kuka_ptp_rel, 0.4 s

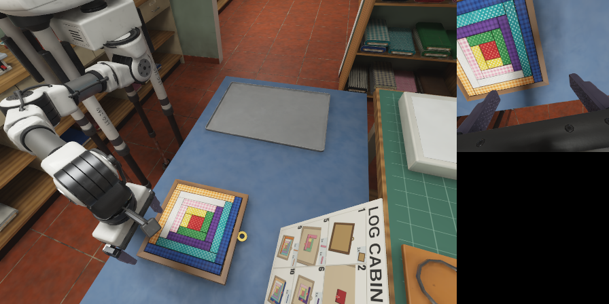R joints 84 101 -85 80 -80 97 -19, 666 -399 153, 0 0 -100, 27 -96 0, 107. Torso joints 592. Base. Camera 958 -429 638, -40 50 -77, 84 54 -9

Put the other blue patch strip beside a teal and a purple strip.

PTP_REL {A1 2.42, A2 0.62, A3 1.26, A4 1.88, A5 0.71, A6 0.96, A7 -0.23}
GRIP(109.6)
